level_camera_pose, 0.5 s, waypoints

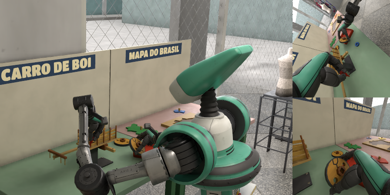R -7 724 1732, -64 71 27, 8 -30 95, 91, tips 16 -7 125, 23 99 126, 6 98 125, -10 43 56, -22 42 51. L -194 593 1476, -27 94 21, -57 3 -82, 2, tips 14 -38 124, 23 -52 125, 6 -57 125, -10 -43 56, -22 -42 51. Camera 817, 1 27 96, 100 -4 0
R498681683436571527508470595091t500500500i500500500m500500500r500500500l500500500 L452648619473594521443503418002t500500500i500500500m500500500r500500500l500500500

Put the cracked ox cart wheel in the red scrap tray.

R507682696461591513484480597076t499518503i500496501m500489500r500499501 L452648619473594521443503418000t498488495m500511495
